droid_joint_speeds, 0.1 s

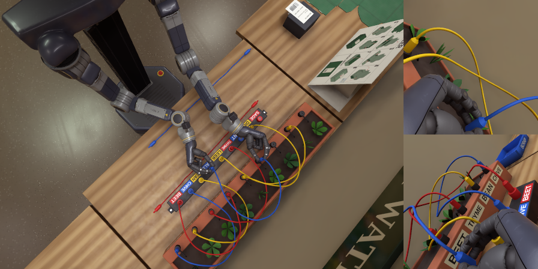R joints -21 25 -2 77 -70 -49 156, 681 -117 943, 96 25 -11, 25 -97 -2, 9, tips 15 33 124, 23 57 125, 6 57 125, -10 43 56, -22 42 51. L joints -17 47 -1 53 -57 -28 144, 794 47 998, 85 -52 -10, -52 -85 2, 9, tips 15 -33 124, 23 -57 126, 6 -57 125, -10 -42 56, -22 -42 51. Torso joints 534. Base. Camera 690 -199 1932, -13 16 -98, 71 70 2

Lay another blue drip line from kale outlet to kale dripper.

[0.01, -0.02, -0.01, -0.05, -0.05, 0.02, 0.08, 1.00, 0.000, 0.000, 0.000, 0.000, 0.000, 0.000, 0.000, 0.000, 0.000, 0.000, 0.000, 0.000, 0.000, 0.000, 0.000, -0.01, 0.02, 0.00, -0.10, -0.14, 0.04, 0.16, 1.00, 0.000, 0.000, 0.000, 0.000, 0.000, 0.000, 0.000, 0.000, 0.000, 0.000, 0.000, 0.000, 0.000, 0.000, 0.000, 0.000, 0.000, 0.000, 0.00]
